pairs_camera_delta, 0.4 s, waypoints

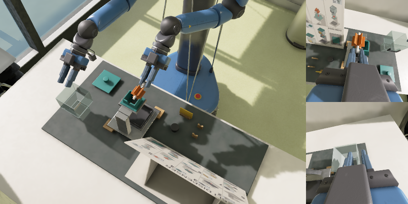R -348 -78 1067, -43 89 11, -85 -45 27, 28. L -29 -71 1011, -41 89 17, -85 -45 27, 15. Base. Camera 1806, 0 -51 -86

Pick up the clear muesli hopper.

R: position x=+0 y=+0 z=+0 | L: position x=-25 y=+4 z=+7 rotation rx=+0.1 ry=+0.0 rz=+0.4 grip=-14 | base forward=+0 left=+0 turn_left=+0.0
